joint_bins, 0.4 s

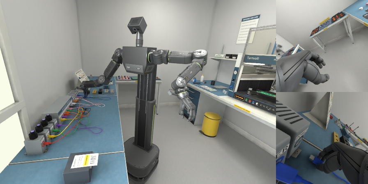R joints 24 17 86 58 -59 -60 77, 186 -681 819, 5 -7 -100, -79 -61 0, 9, tips 12 27 105, 21 49 106, 5 50 105, -8 34 48, -18 34 44. L joints 58 99 -88 113 39 -63 112, 360 559 1032, 8 -2 -100, -29 -96 0, 26, tips 13 -20 104, 20 -59 106, 5 -59 105, -8 -34 56, -18 -33 50. Torso joints 881. Base. Camera 1074 715 1394, -78 -54 -31, -58 81 4

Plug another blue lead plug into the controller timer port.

135 113 125 182 138 106 89 0 128 128 128 128 128 128 128 128 128 127 129 127 128 129 127 128 128 128 128 128 128 128 81 128 128 128 128 128 128 128 128 128 128 128 128 128 128 128 128 128 128 128
